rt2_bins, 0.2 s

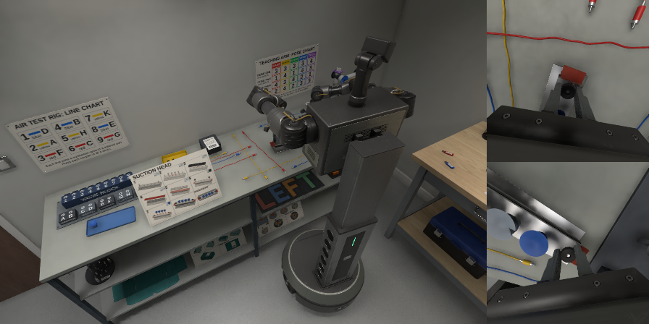R 561 -131 75, 3 1 -100, 70 -72 1, 26. L 567 123 75, 0 0 -100, 99 10 0, 25. Base. Camera -737 683 1248, 70 -17 -69, -30 -95 -7

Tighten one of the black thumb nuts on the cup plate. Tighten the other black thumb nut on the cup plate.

0 128 128 128 128 128 128 212 128 128 128 128 128 128 210 128 128 128
